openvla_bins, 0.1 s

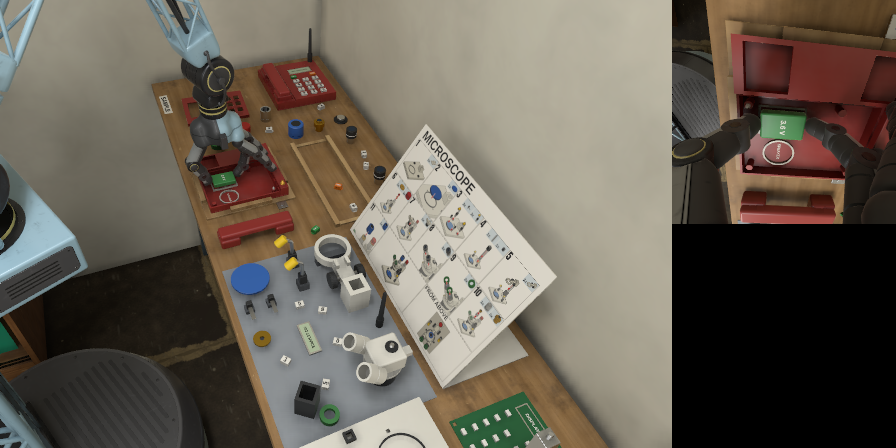R -272 -123 1331, -4 68 73, 90 -29 32, 51, tips 0 -39 176, 30 114 165, 0 35 178, -30 114 165. Base. Camera 933, 5 -69 -72

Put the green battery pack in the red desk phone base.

128 129 129 128 128 128 59 128 128 128 128 128 128 128 128 128 128 128 128 128 128 128
